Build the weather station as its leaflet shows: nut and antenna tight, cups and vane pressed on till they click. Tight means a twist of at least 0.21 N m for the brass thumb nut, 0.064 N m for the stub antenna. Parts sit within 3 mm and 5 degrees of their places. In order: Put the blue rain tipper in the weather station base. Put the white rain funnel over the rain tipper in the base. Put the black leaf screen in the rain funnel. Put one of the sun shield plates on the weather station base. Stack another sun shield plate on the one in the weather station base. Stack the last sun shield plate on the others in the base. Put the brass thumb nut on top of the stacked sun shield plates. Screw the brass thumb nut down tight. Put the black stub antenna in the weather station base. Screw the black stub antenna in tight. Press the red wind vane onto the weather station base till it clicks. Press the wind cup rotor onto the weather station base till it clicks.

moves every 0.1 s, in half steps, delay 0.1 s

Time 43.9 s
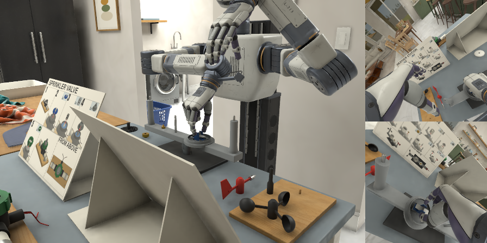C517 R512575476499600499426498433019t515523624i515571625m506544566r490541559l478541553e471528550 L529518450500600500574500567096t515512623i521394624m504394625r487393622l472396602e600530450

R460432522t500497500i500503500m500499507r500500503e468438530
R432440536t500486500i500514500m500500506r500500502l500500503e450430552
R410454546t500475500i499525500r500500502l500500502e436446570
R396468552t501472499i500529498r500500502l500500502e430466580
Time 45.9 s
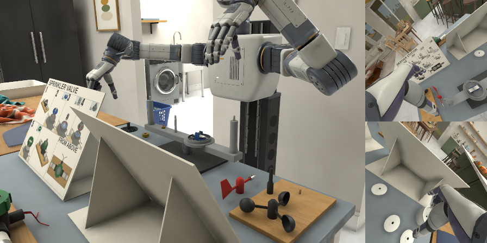C517 R418560524500600500426500433072t515487623i515605624m506544574r490541566l478540559e437523624 L529518450500600500574500567096t515512623i521394624m504394625r487393622l472396602e600530450

R404550548
R420564542
R444572530
R468564518
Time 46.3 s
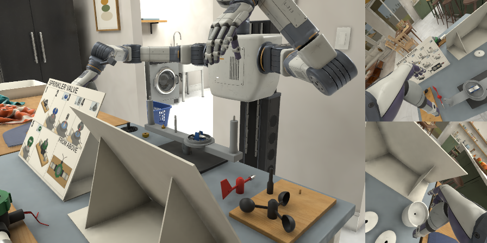C517 R402572532500600500426500433072t515487623i515605624m506544574r490541566l478540559e437528630 L529518451500600500574500567096t515512623i521394624m504394625r487393622l472396602e600530450

R486546508
R494528502
R500518500
hold
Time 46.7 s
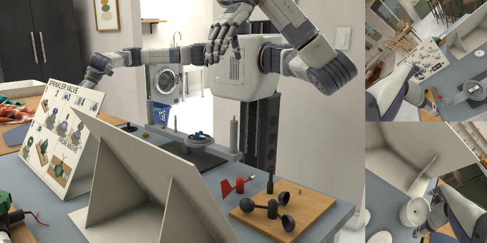C517 R400579533500600500426500433072t515487623i515605624m506544574r490541566l478540559e437531631 L529518450500600500574500567096t515512623i521394624m504394625r487393622l472396602e600530450

hold
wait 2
Ri501500500m500500501
Ri503500500m499501514
Ri506501500m498513534
